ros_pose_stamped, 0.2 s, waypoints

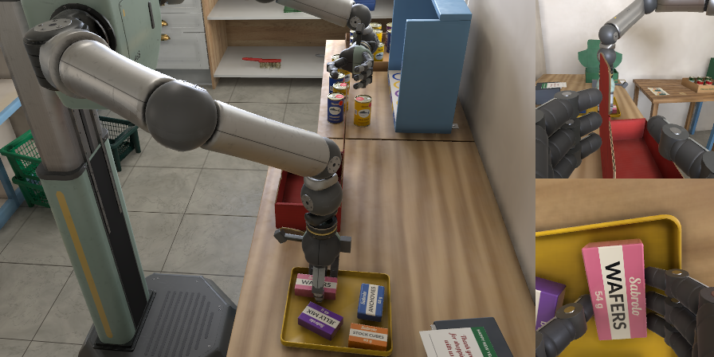R 548 -313 824, 1 0 -100, 9 100 0, 39, tips 0 -33 145, 23 24 146, 0 24 146, -23 24 146. L 589 185 1065, -23 -97 1, -97 23 -1, 39, tips 0 29 145, 23 -28 146, 0 -28 147, -23 -28 147. Base. Camera 573 -1073 1642, -13 80 -58, 99 13 -5
right_pose: {position: {x: 0.5480, y: -0.3130, z: 0.8239}, orientation: {x: 0.043, y: 0.999, z: 0.000, w: 0.003}}
right_gripper: {position: 0.0394}
right_thumb: {thumb_x: 0.0000, thumb_y: -0.0334, thumb_z: 0.1447}
right_index: {index_x: 0.0230, index_y: 0.0236, index_z: 0.1462}
right_middle: {middle_x: 0.0000, middle_y: 0.0237, middle_z: 0.1464}
right_ring: {ring_x: -0.0230, ring_y: 0.0239, ring_z: 0.1464}
left_pose: {position: {x: 0.5894, y: 0.1851, z: 1.0648}, orientation: {x: 0.436, y: -0.554, z: 0.442, w: 0.554}}
left_gripper: {position: 0.0393}
left_thumb: {thumb_x: 0.0000, thumb_y: 0.0290, thumb_z: 0.1446}
left_index: {index_x: 0.0230, index_y: -0.0282, index_z: 0.1463}
left_middle: {middle_x: 0.0000, middle_y: -0.0279, middle_z: 0.1468}
left_ring: {ring_x: -0.0230, ring_y: -0.0276, ring_z: 0.1467}
base: {forward: 0.0000, left: 0.0000, turn_left: 0.000}

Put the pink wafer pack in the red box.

right_pose: {position: {x: 0.5480, y: -0.3132, z: 0.8245}, orientation: {x: 0.043, y: 0.999, z: 0.000, w: 0.003}}
right_gripper: {position: 0.0242}
right_thumb: {thumb_x: 0.0000, thumb_y: -0.0230, thumb_z: 0.1427}
right_index: {index_x: 0.0230, index_y: 0.0187, index_z: 0.1451}
right_middle: {middle_x: 0.0000, middle_y: 0.0188, middle_z: 0.1453}
right_ring: {ring_x: -0.0230, ring_y: 0.0190, ring_z: 0.1454}
left_pose: {position: {x: 0.5893, y: 0.1852, z: 1.0650}, orientation: {x: 0.436, y: -0.554, z: 0.442, w: 0.554}}
left_gripper: {position: 0.0396}
left_thumb: {thumb_x: 0.0000, thumb_y: 0.0292, thumb_z: 0.1442}
left_index: {index_x: 0.0230, index_y: -0.0283, index_z: 0.1462}
left_middle: {middle_x: 0.0000, middle_y: -0.0281, middle_z: 0.1469}
left_ring: {ring_x: -0.0230, ring_y: -0.0275, ring_z: 0.1468}
base: {forward: 0.0001, left: 0.0001, turn_left: 0.000}
